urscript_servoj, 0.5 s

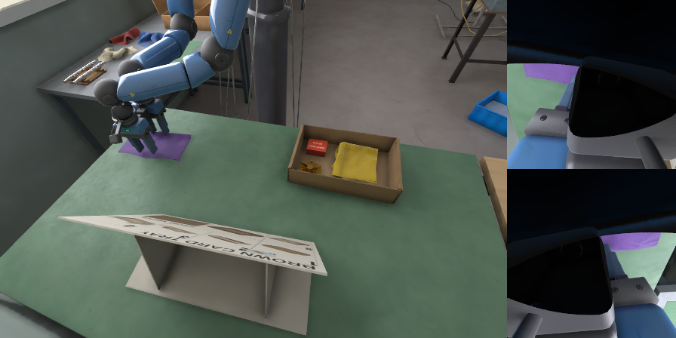R joints -30 7 87 0 -93 -6, 435 -9 25, 3 2 -100, 60 -80 0, 44. L joints -20 18 72 1 -92 -123, 511 49 26, -3 -1 -100, -60 80 1, 44. Torso joints 751. Base. Camera 564 770 578, -36 -53 -76, -76 64 -9
servoj([-0.5267, 0.1298, 1.5202, 0.0015, -1.6162, -0.1113]) # right
rq_move(135) # right
servoj([-0.3578, 0.3191, 1.2645, 0.0218, -1.6055, -2.1437]) # left
rq_move(136) # left
set_torso([0.751])
set_base([0.000, 0.000, 0.0000])

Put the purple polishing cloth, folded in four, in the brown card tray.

servoj([-0.5261, 0.1329, 1.4805, 0.0019, -1.5808, -0.1120]) # right
servoj([-0.3576, 0.3225, 1.2225, 0.0218, -1.5643, -2.1446]) # left
set_base([0.000, 0.000, -0.0001])
